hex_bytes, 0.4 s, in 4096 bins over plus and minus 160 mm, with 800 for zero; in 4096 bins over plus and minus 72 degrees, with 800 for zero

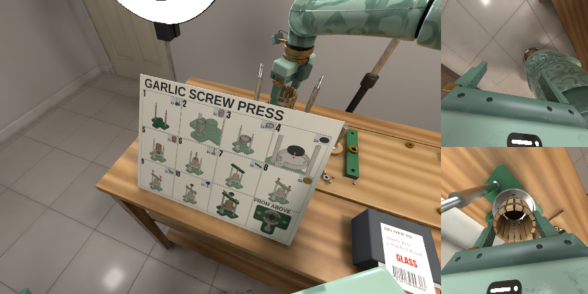R 188 361 483, 0 100 1, 79 0 61, 75. L -376 646 -63, 0 100 0, 97 0 23, 110. Base. Camera 1302, 0 78 63, 100 0 0

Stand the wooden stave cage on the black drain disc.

8037FE8A380080080068F800800800800800800000800800800
